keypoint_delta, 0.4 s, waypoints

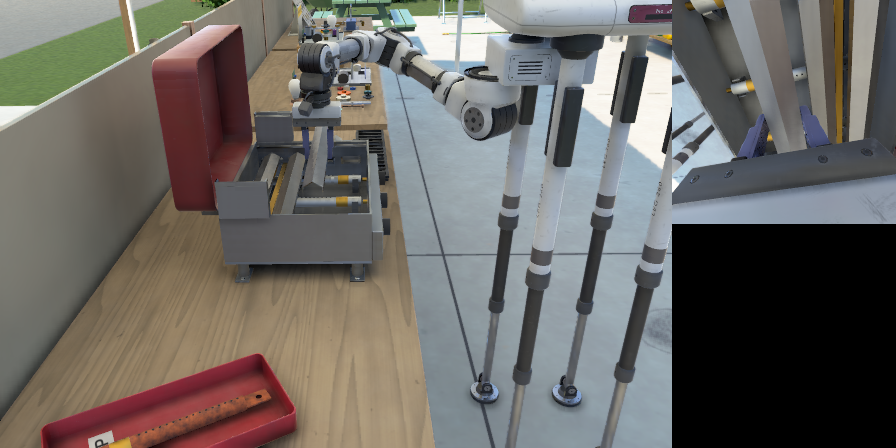R -56 475 1308, -1 100 0, -100 -1 3, 44. Base. Camera 674, -1 45 89, 100 3 0

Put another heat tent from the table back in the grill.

R501511467490500499510500499 B500500500
